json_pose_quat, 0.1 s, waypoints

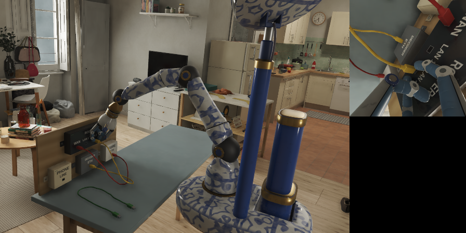R 673 45 185, 44 7 -90, 90 0 44, 34, tips 0 28 102, 20 12 146, -20 11 147. Base. Camera -215 1099 710, 41 -87 -27, -89 -44 8
{"arm": {"position": [0.673, 0.045, 0.185], "rotation": [0.134, 0.684, 0.693, 0.184], "gripper": 0.034, "thumb": [0.000, 0.028, 0.102], "index": [0.020, 0.012, 0.146], "middle": [-0.020, 0.011, 0.147]}, "base": [0.000, 0.000, 0.000]}

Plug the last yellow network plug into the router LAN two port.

{"arm": {"position": [0.666, 0.046, 0.181], "rotation": [0.153, 0.684, 0.689, 0.184]}}
